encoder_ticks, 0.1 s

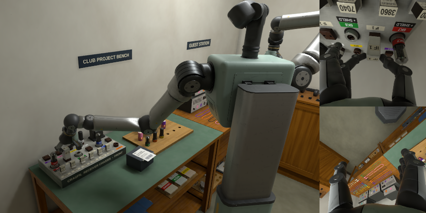R joints -9 138 24 121 -69 44 53, 416 -338 501, 0 0 -100, 0 100 0, 126, tips 0 -75 145, 23 74 147, 0 74 147, -23 74 147. L joints 26 21 88 79 5 -82 -146, 296 819 133, 40 30 -87, -65 76 -3, 29, tips 0 25 144, 23 -78 145, 0 -22 146, -23 -84 143. Torso joints 870. Base. Camera -843 501 845, 91 -14 -38, -14 -99 4
1948,3613,2317,3420,1266,2547,2656,126,0,-75,145,23,74,147,0,74,147,-23,74,147,2341,2287,3044,2947,2110,1110,384,29,0,25,144,23,-78,145,0,-22,146,-23,-84,143,870,0,0,2048

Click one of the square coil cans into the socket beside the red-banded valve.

1947,3612,2317,3420,1267,2546,2656,126,0,-75,145,23,74,147,0,74,147,-23,74,147,2339,2280,3028,2982,2114,1082,397,28,0,25,143,23,-78,145,0,-22,145,-23,-81,145,870,0,0,2048
